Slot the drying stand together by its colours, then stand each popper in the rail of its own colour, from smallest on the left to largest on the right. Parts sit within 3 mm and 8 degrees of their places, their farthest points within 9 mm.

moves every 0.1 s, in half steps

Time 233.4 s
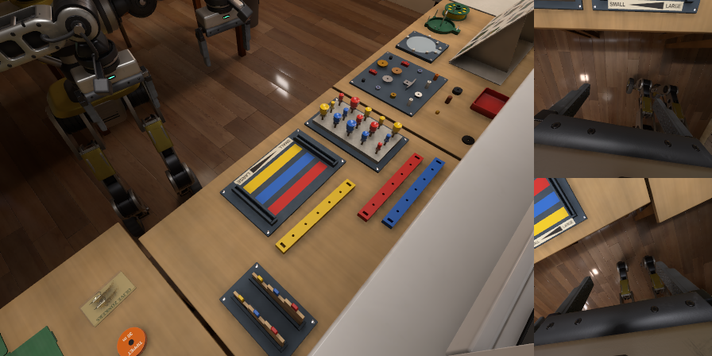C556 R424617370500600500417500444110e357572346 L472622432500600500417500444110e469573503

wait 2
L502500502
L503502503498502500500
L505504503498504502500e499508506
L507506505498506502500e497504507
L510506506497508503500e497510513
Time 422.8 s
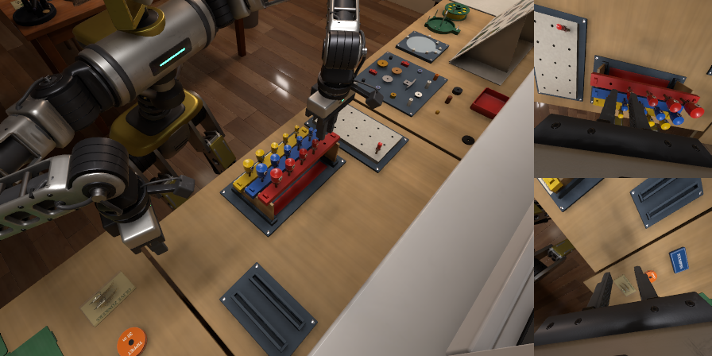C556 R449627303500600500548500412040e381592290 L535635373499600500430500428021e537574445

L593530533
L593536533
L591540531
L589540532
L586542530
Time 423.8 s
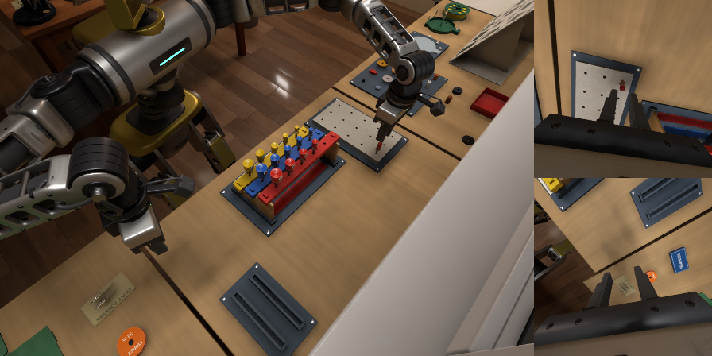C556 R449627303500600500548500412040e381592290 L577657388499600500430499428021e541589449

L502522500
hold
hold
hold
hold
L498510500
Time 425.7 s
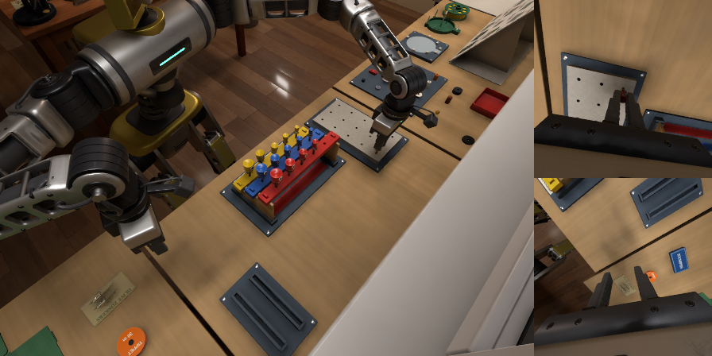C556 R449627303500600500548500412040e381592290 L577667389500600500430500428011e541594448

L500482500
L498460498
L489440496
L476432495e496462511
L455430489e494456511
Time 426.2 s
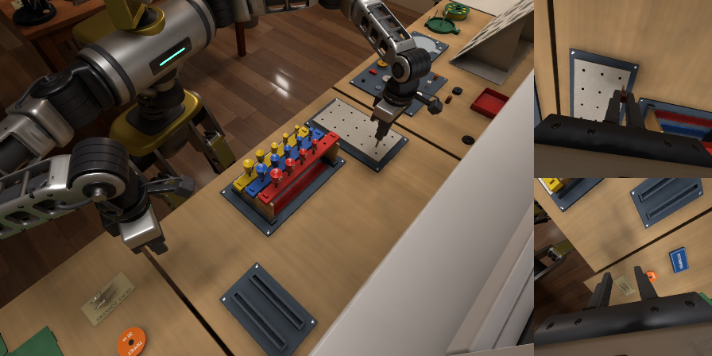C556 R449627303500600500548500412040e381592290 L573653388500600500430500428011e541588451

L433436484
L420442482
L416446481
L414452480
L414456480
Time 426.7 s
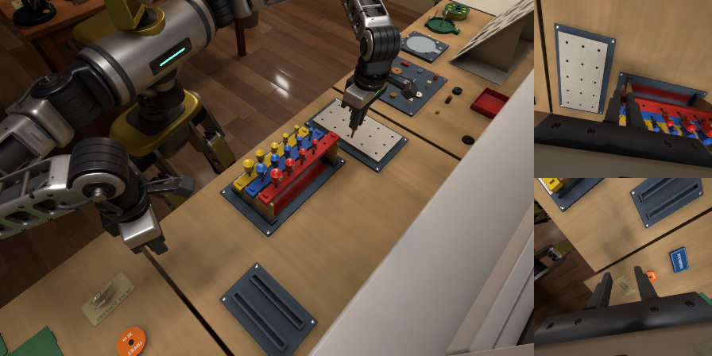C556 R449627303500600500548500412040e381592290 L551638382500600500430500428011e539578453

L414464482e492470490
L422474482e491472486
L446496487
L470516492
L487526497
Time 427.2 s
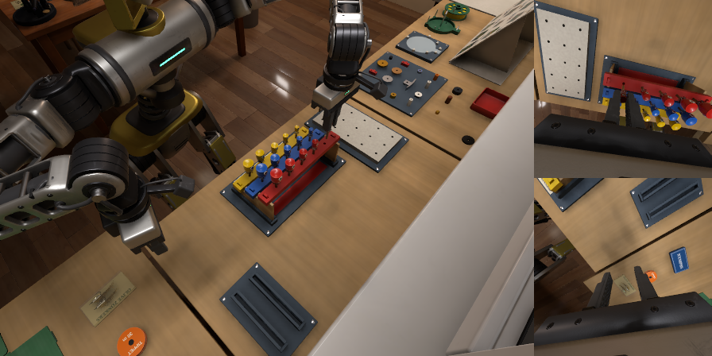C556 R449627303500600500548500412040e381592290 L536636379500600500430500428011e537574451

L496528499
L500518500
hold
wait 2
L500500500
L500504500502500498500
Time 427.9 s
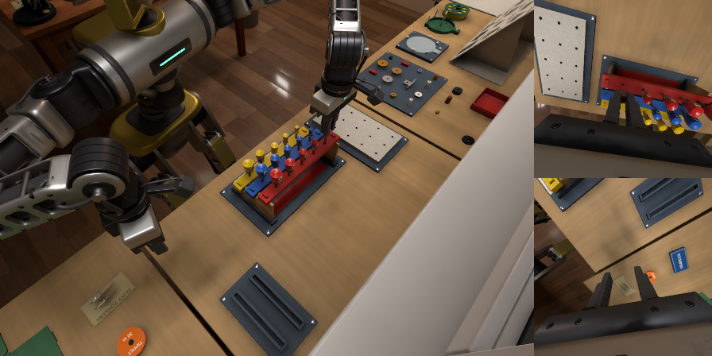C556 R449627303500600500548500412040e381592290 L535639379500600500430500428011e538575450

L500506500
L500508500
L500510500
L500512500
L500512500
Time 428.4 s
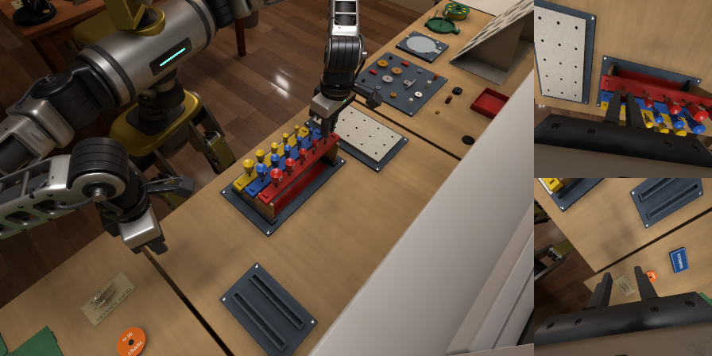C556 R449627303500600500548500412040e381592290 L536641379501600501430501428011e538576450

L500510500
L500508500
hold
hold
hold
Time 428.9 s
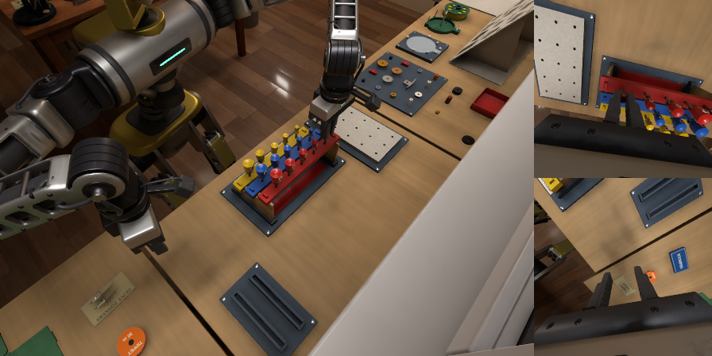C556 R449627303500600500548500412040e381592290 L536643379501600501430501428011e538577450

L500500500500500500510
L500500500500500500504
hold
hold
hold
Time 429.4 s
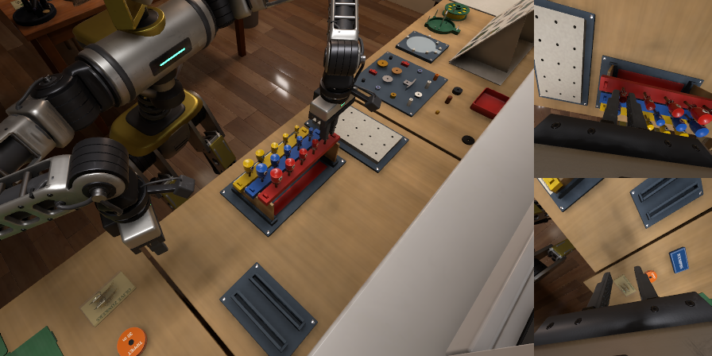C556 R449627303500600500548500412040e381592290 L536643379501600501430501428015e538577450

hold
L500498500500500500506
L500482500
L498464502
L499450513
